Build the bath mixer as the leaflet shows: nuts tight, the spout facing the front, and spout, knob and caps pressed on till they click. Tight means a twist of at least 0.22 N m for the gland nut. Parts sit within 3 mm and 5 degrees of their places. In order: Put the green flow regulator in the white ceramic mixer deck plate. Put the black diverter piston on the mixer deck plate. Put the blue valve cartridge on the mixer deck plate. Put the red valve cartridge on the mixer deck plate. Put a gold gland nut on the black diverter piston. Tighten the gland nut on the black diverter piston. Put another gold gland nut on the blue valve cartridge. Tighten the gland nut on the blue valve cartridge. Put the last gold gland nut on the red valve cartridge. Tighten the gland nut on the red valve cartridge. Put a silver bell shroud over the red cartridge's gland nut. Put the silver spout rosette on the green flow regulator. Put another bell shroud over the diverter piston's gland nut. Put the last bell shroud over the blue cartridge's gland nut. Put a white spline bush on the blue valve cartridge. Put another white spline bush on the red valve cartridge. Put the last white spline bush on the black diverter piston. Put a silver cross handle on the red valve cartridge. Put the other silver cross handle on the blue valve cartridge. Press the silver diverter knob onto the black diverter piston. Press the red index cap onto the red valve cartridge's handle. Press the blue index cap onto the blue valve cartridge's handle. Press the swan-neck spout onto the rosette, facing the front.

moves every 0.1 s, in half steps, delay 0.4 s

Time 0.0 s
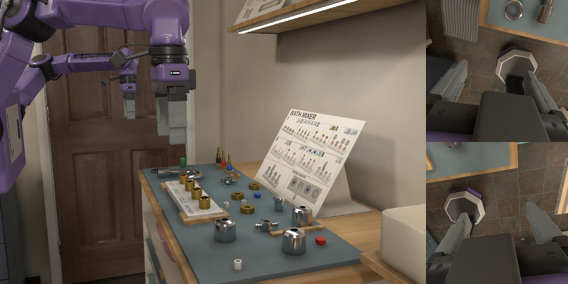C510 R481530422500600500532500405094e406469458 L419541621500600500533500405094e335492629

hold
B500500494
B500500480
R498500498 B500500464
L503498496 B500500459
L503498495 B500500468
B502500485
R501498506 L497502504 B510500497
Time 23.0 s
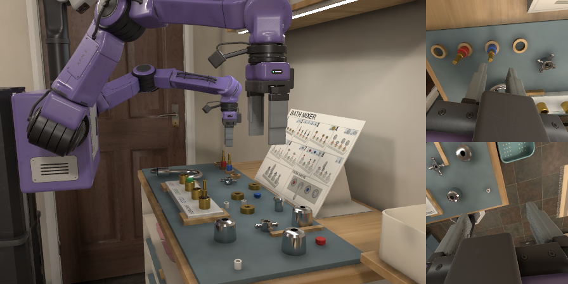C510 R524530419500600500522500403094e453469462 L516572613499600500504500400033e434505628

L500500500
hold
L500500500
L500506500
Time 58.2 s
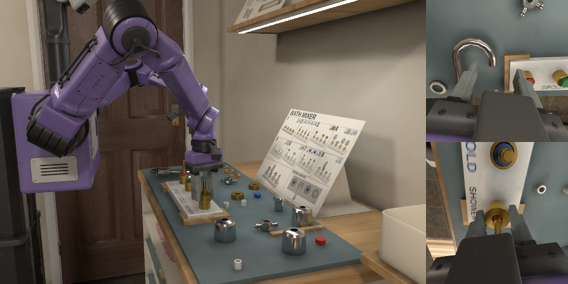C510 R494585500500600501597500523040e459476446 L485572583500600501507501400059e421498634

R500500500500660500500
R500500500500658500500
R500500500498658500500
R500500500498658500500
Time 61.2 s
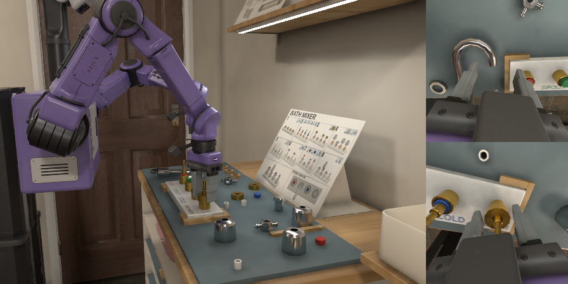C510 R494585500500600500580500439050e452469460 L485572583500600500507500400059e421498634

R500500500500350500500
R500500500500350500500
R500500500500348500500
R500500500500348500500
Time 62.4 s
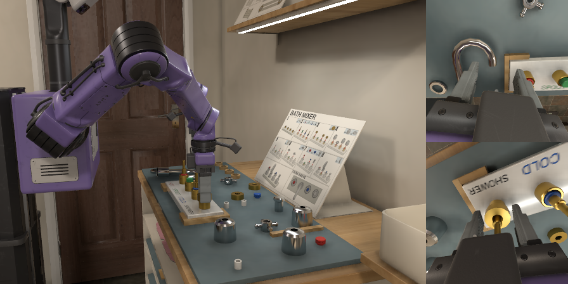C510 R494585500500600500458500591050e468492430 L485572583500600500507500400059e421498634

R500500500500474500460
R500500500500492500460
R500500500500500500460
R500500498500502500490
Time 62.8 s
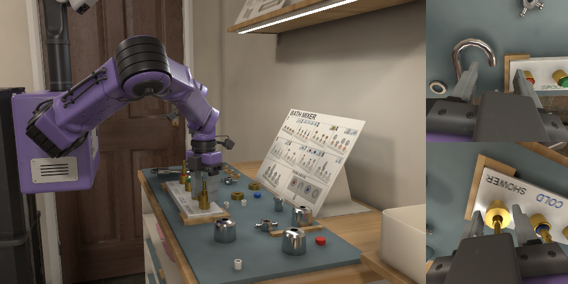C510 R494585500500600500419500559050e469498427 L485572583500600500507500400059e421498634

R500500498500510500490e501502496
R500500498500534500490e500496502
R500500498500566500500
R500500500500602500500
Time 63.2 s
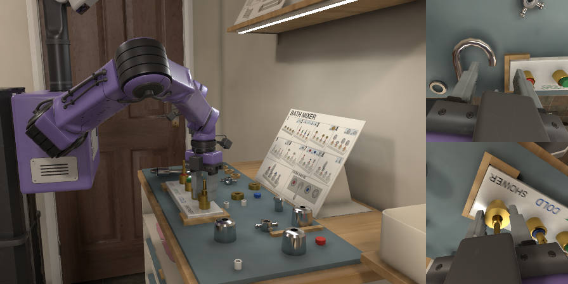C510 R494585500500600500419500558040e469498427 L485572583500600500507500400059e421498634

R500500500500628500500
R500500500500642500500e484452531
R500500500500648500500
R500500500500648500500
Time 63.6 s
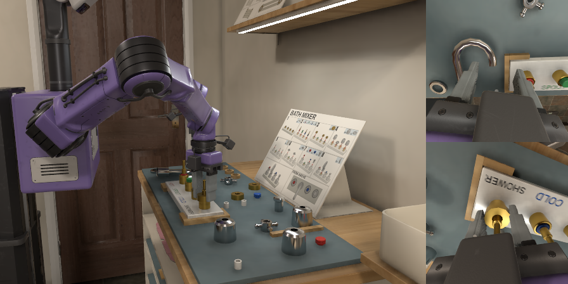C510 R494585500500600500446500584040e469496428 L485572583500600500507500400059e421498634

R500500500500648500500
R500500500500648500500e474446550
R500500500498648500500
R500500500498650500500
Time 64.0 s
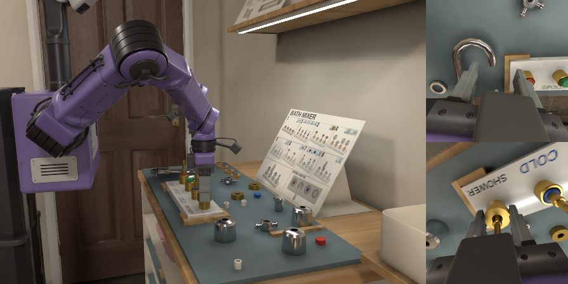C510 R494585500500600500524500597040e466488433 L485572583500600501507501400059e421498634

R500500500498650500500
R500500500498650500500e466454569
R500500500498648500500
R500500500500648500500
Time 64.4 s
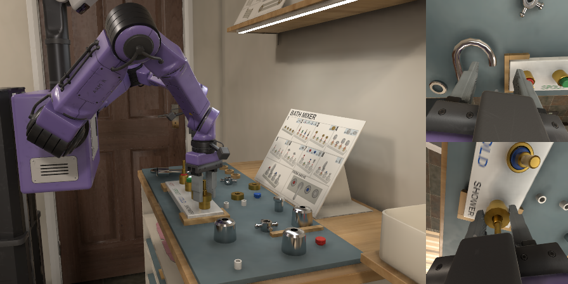C510 R494585500500600500588500547040e461479442 L485572583500600501507501400059e421498634

R500500500500648500500
R500500500500648500500
R500500500500648500500
R500500500500648500500
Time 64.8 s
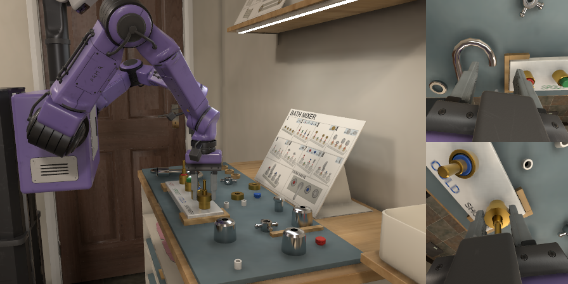C510 R494585500500600501594500466040e456472453 L485572583500600501507501400059e421498634

R500500500500648500500
R500500500500648502500
R500500500500640502500
R500500500498618500500
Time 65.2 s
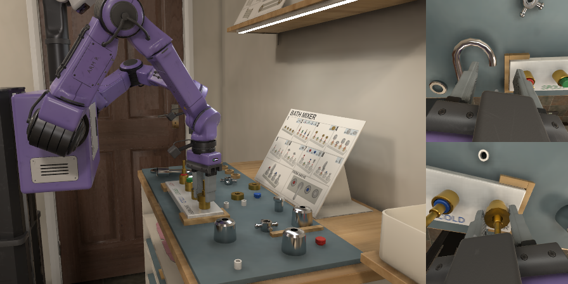C510 R494585500500600501538501408040e449467465 L485572583500600501507501400059e421498634

R500500500498592500500
R500500500498566500500
R500500500498548500500
R500500500498534500500
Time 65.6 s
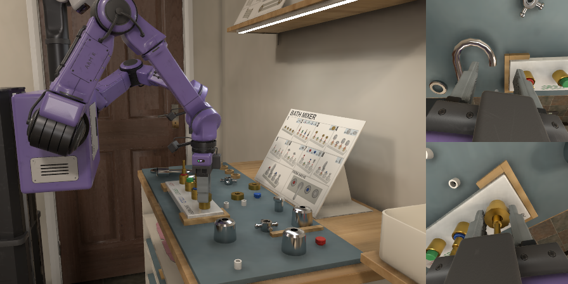C510 R494585500500600501471501404040e444467477 L485572583500600500507501400059e421498634

R500500500500524500500
hold
hold
R500500500500506500500
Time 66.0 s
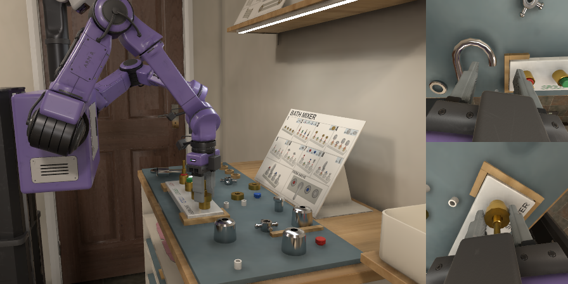C510 R494585500500600500443501418040e441467481 L485572583500600501507501400059e421498634

hold
hold
R500500500500504500511
hold
hold
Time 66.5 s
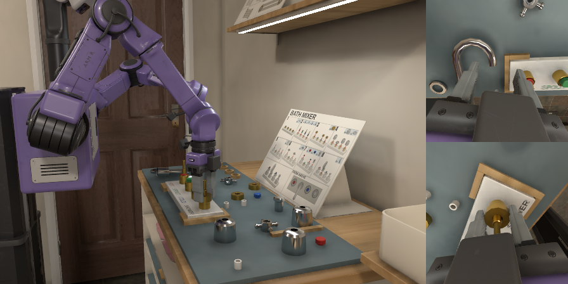C510 R494585500500600500439501421040e441467482 L485572583500600500507500400059e421498634

hold
hold
R500490500
R500476500
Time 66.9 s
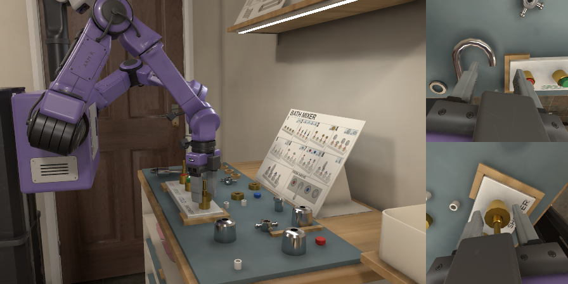C510 R494585500500600500438501422051e441467482 L485572583500600500507500400059e421498634

R502444500500498500500
R502414502500492500500
R506388509500476500500
R513374519500454502500
R522388531500428502500
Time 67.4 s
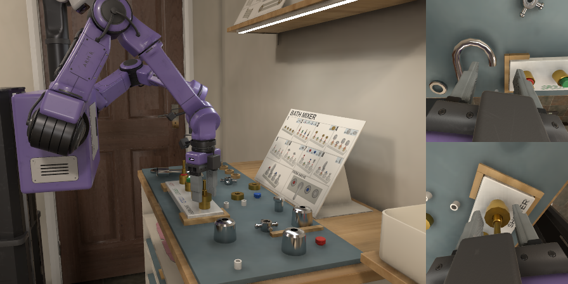C510 R494583500500600500437501422051e439466481 L485572583500600500507500400059e421498634

R531412541498404502509
R535448548498390500500
R537478550500382500500
R537502552500380500500
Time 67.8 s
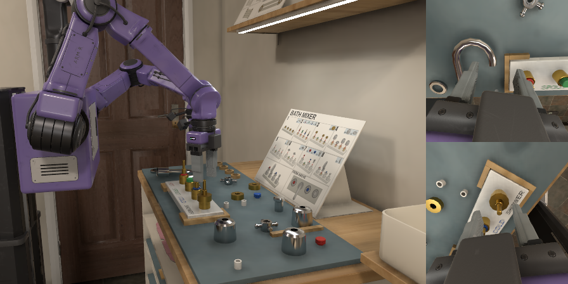C510 R495566502501600501449501414051e431462475 L485572583500600500507500400059e421498634

R537520552500380500500
R537532552500380500500
R537542552500380500500e588546487
R539550552500380500500
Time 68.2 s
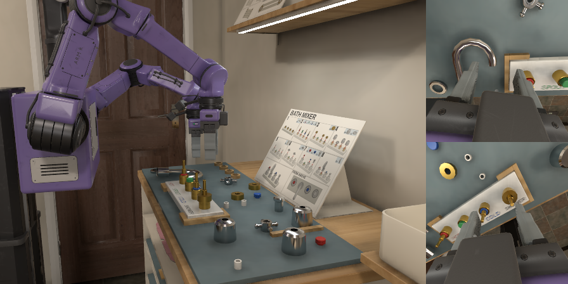C510 R501557510500600500516500401060e439463469 L485572583500600500507500400059e421498634

R538558554502382498500
R539566552502382498500
R537570552502382498500
R535576552500382498500
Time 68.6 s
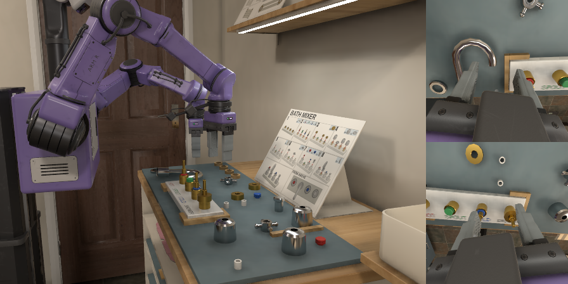C510 R506562518499600499569500427060e453470467 L485572583500600500507500400059e421498634

R535582552500382498500
R531582547500394498500
R528578542502408500500
R520564531502432500500
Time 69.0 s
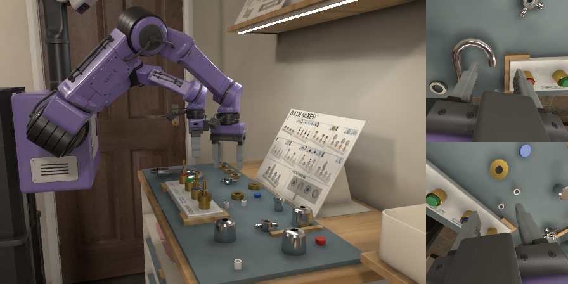C510 R513574527500600500600500494060e466481469 L485572583500600500507500400059e421498634

R512548521500456498500
R504528511500476498500
R501514504
hold
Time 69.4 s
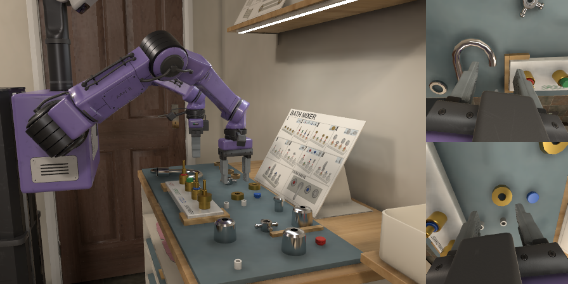C510 R518586534499600500588501547060e475495473 L485572583500600500507500400059e421498634

hold
hold
R498506500
R498510500
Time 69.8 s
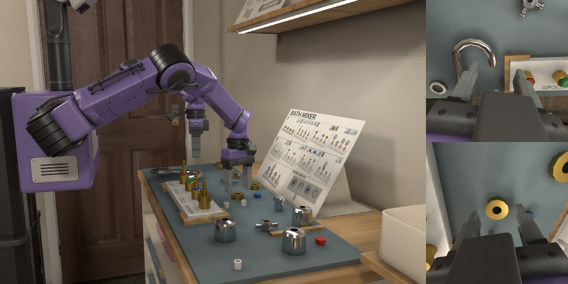C510 R519590536500600500583500556060e477497474 L485572583500600500507500400059e421498634

R498522500
R498528500e508518500
R500530500
R500524500
hold
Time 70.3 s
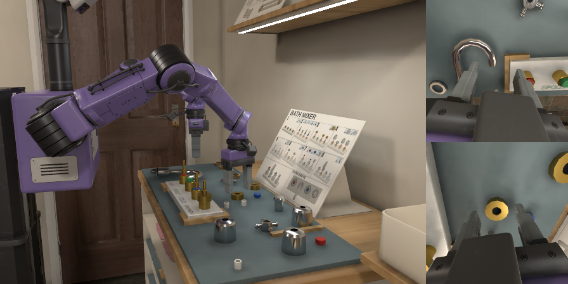C510 R519591536500600500583500556060e477498474 L485572583500600500507500400059e421498634

hold
hold
hold
R500500500500500500460
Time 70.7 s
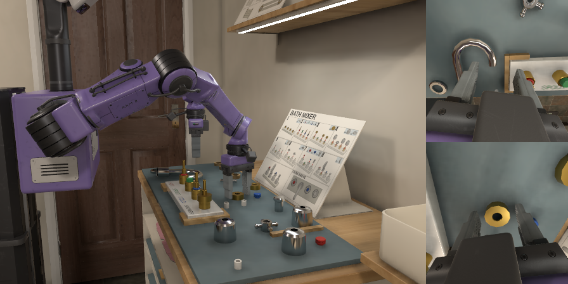C510 R519596536500600500583500556060e478501474 L485572583500600500507500400059e421498634

R500500500500500500460
R500500500500500500460
R500500500500500500490
R500500500500500500490
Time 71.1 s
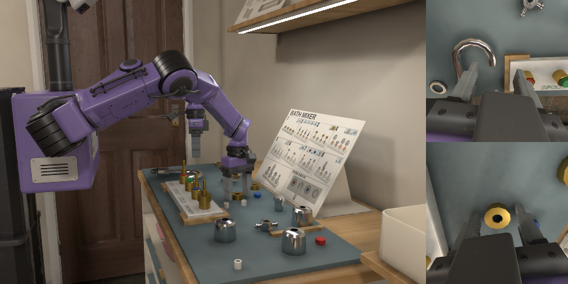C510 R519596536500600500583500556043e478501474 L485572583500600500507500400059e421498634

R500500500500500500490
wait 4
R498488500500498500500
R496476497500494500500
R489460494500476500500
R480450490500454500500
R469442484500426500500
R459440480500404500500
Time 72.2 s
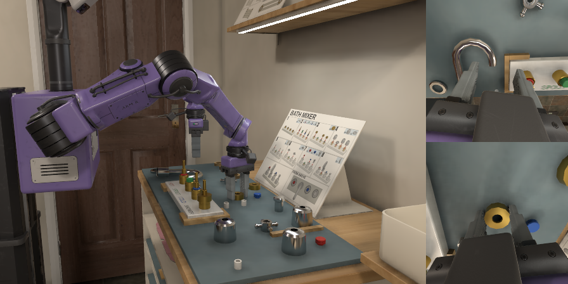C510 R519595536500600500583500556040e478500474 L485572583500600500507500400059e421498634

R454442477500392500500
R450446476500386502500e499492431
R450450474500384502500
R448456473500382502500
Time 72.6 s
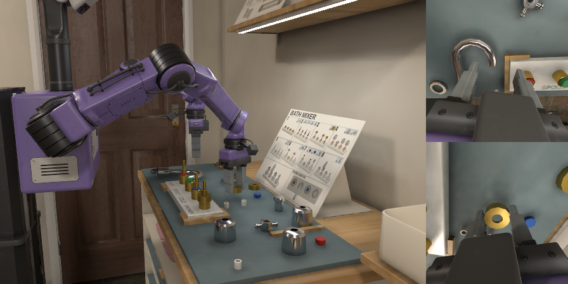C510 R515586534500600500559500581040e477495467 L485572583500600500507500400059e421498634

R450460474500382500500
R448462475500382500500
R450464476500382500500e501516445
R448466473498382502500e502520447
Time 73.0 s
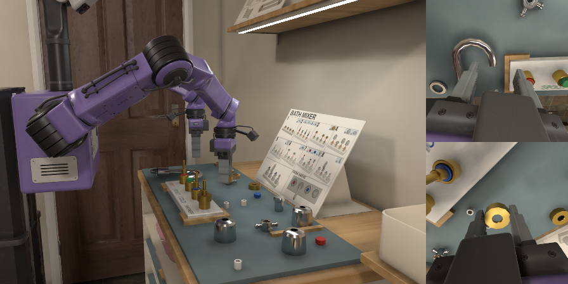C510 R507578530500600500499500600040e476494456 L485572583500600500507500400059e421498634

R450470474498382502500e502524449
R450472474500384502500e501524453
R454478477500394502500e500524459
R459486480500406502500
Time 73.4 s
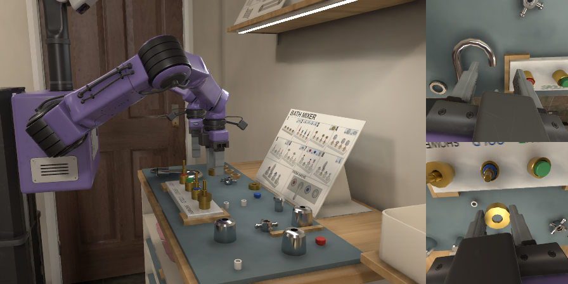C510 R499572526500600500444500583040e476496447 L485572583500600500507500400059e421498634

R469496484500428500500
R480504490500452500500
R489506496500474500500
hold
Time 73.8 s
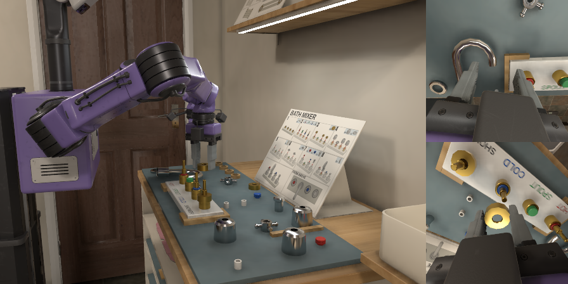C510 R492568522500600500406500533040e476500440 L485572583500600500507500400059e421498634

hold
hold
hold
R498506500
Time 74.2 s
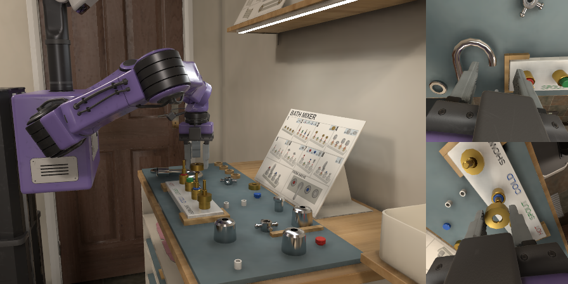C510 R488568520500600500400500506040e476502438 L485572583500600500507500400059e421498634

R496512499
R496524501
R498534502
R500544500
R500550500
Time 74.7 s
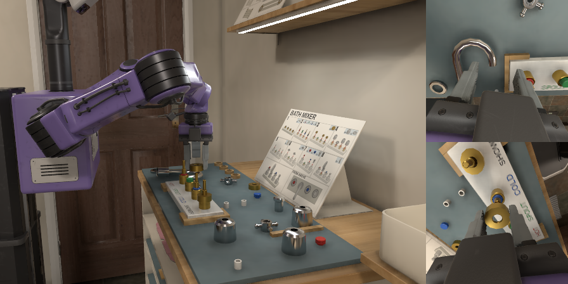C510 R488569520500600500400500505040e477502438 L485572583500600500507500400059e421498634

R500546500
R500538500
R498530500
R498526500
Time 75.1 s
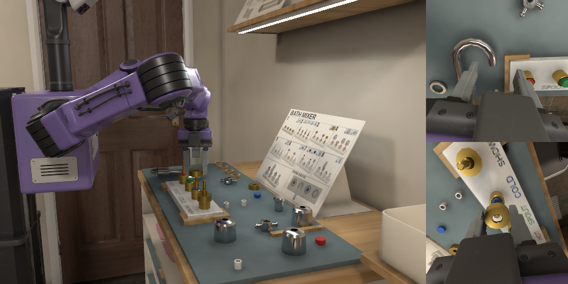C510 R488576520500600500400500505040e478505439 L485572583500600500507500400059e421498634

R498522500
R500518500500504500500
R500512500500526500500e503504505
R500506500500556500500e499492504
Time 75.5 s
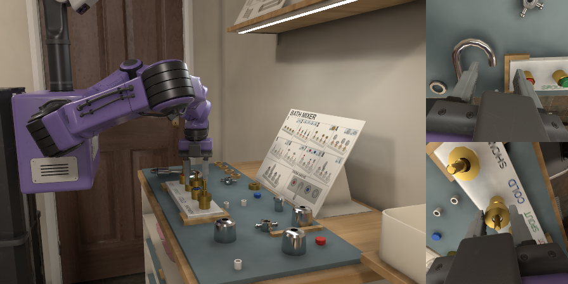C510 R488581520500600500400500505040e479507439 L485572583500600500507500400059e421498634

R498504500500596500500
R498504500500628500500
R498504500500648500500e484450517
R498504500500656500500
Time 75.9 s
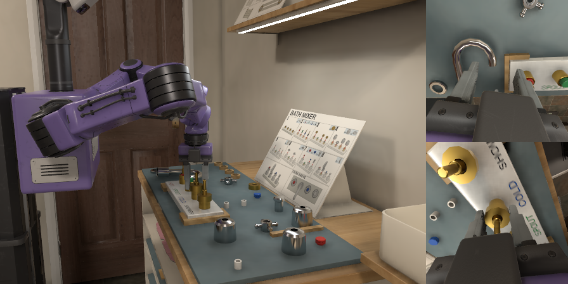C510 R488584520500600500401500516040e479508440 L485572583500600500507500400059e421498634

R498504500500658500500
R498504500500658500500e476444528
R498504500500658502500
R498504500500658502500
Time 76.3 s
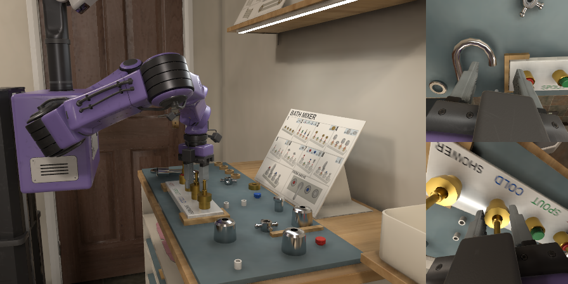C510 R488584520500600500431500572040e477500442 L485572583500600500507500400059e421498634

R498504500500658500500e468442539
R498504500500660500500
R500504500500660500500
R500502500500660500500
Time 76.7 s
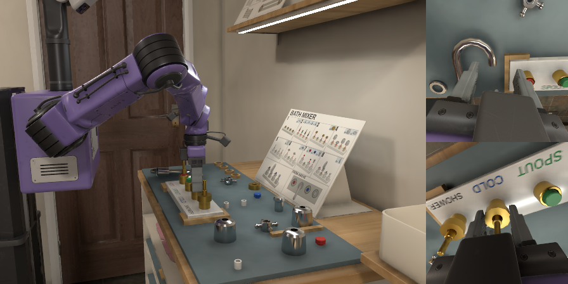C510 R488584520500600500511500599040e473491447 L485572583500600501507501400059e421498634

R500502500500658500500
R500502500500658500500e451450564
R500502500500658500500
R500502500500658500500
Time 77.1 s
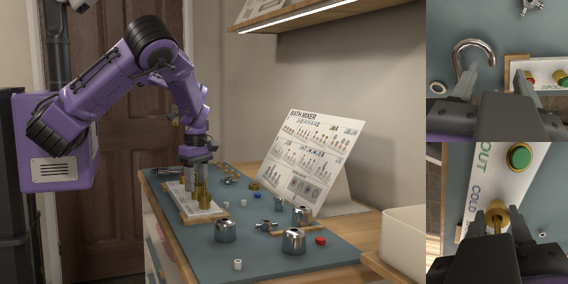C510 R488584520500600501584500555040e467481454 L485572583500600501507501400059e421498634

R500502500500658500500
R500502500500658500500
R500502500500658500500
R500502500500658500500e448486567
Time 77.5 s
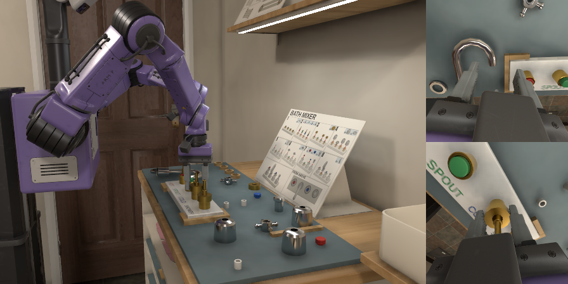C510 R488584520501600500591500460040e458473464 L485572583500600501507501400059e421498634

R500502500500658500500
R500502500500648500500e464496548
R500502500500608500500
R500502500500560500500
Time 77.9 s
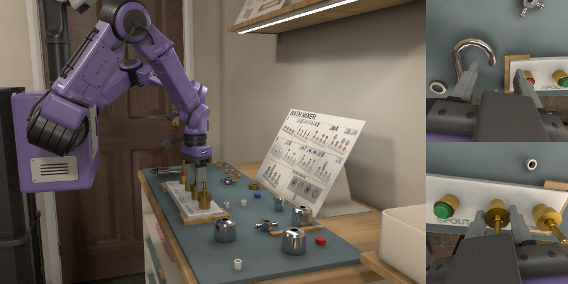C510 R488584520501600500537500407040e449469476 L485572583500600500507501400059e421498634

hold
hold
hold
hold
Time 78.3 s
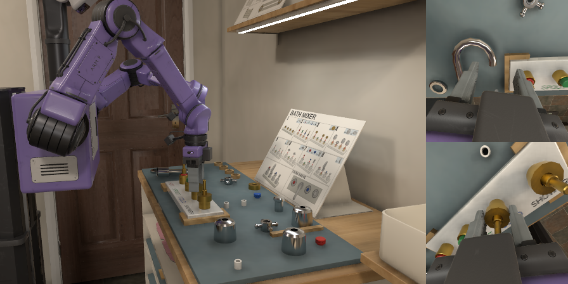C510 R488584520500600500460500408040e444468482 L485572583500600500507500400059e421498634

R500500500500500500500
hold
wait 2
R500500500500498500510
hold
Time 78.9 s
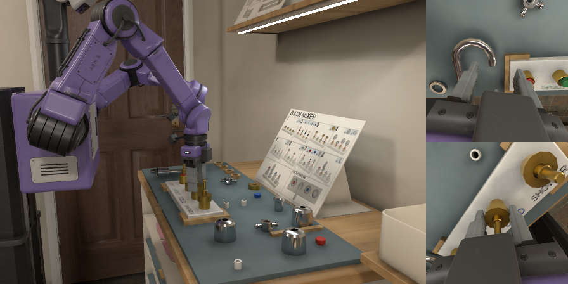C510 R488584520500600500457500410040e444468483 L485572583500600500507500400059e421498634

hold
R500500500500500500500
R500500500500490500500
R500502500500466500500
R500502500500434500500
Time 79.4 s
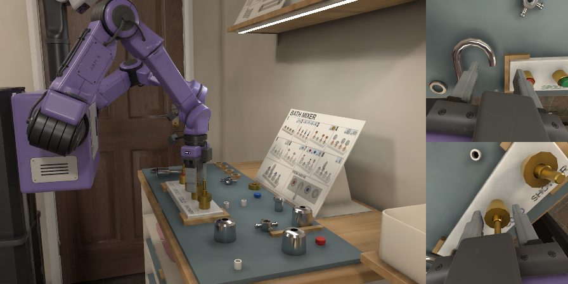C510 R488584520500600500458500409050e444468483 L485572583500600500507500400059e421498634

R500502500500396500500
R498502500500370500500
R498500500500356500500
R500500500500350500500e554520431
R500500498500350500500
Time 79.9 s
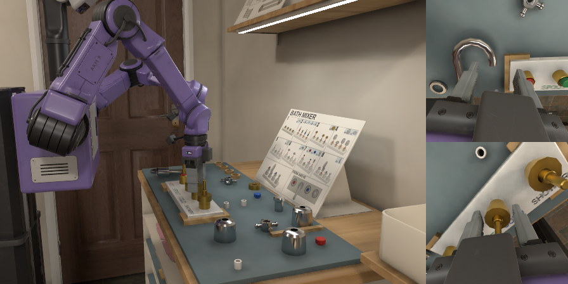C510 R488584520500600500486500401050e447469479 L485572583500600500507500400059e421498634

R500500500500350500500
R500500500500350500500
R500500500500348500500e556544436
R500500500500348500500
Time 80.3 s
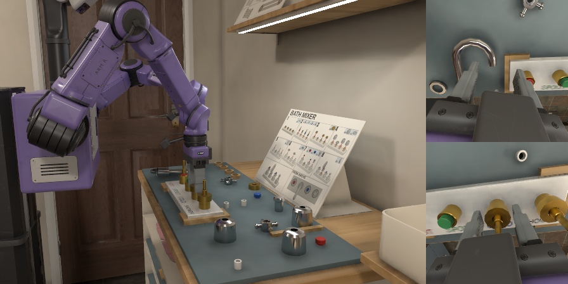C510 R487584520500600500555500416050e455471469 L485572583500600500507500400059e421498634

R502500500500350500500
R502500500500350500500e546556444
R500500500500350500500
R500500500500350500500
